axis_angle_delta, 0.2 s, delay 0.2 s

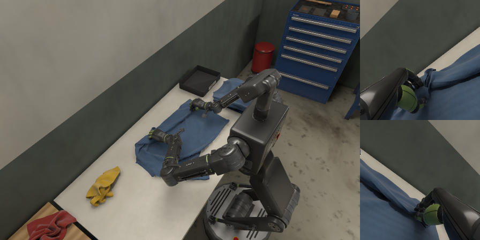R 572 -231 33, 53 0 -85, 85 -1 53, 0, tips 15 38 126, 22 51 126, 4 51 126, -13 47 122, -27 49 110. L 616 119 30, 50 0 -87, -87 0 -50, 28, tips 15 -27 124, 21 -69 125, 4 -71 125, -13 -68 121, -28 -70 110. Base. Camera -187 815 1294, 44 -53 -73, -80 -60 -6

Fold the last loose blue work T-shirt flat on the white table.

right position: 0.0 0.0 0.0; thumb: 0.2 2.1 -0.8; index: -0.2 -1.3 -0.5; middle: 0.0 -0.5 -0.3; ring: 0.0 0.1 0.0; little: 0.0 0.0 0.0
left position: 0.5 0.0 -0.3; gripper: 0.7; thumb: 0.1 -1.4 -0.3; index: 0.0 0.9 -0.1; middle: 0.0 0.6 -0.1; ring: 0.0 0.4 0.0; little: 0.0 0.5 0.0
base: 0.0 0.0 0.0
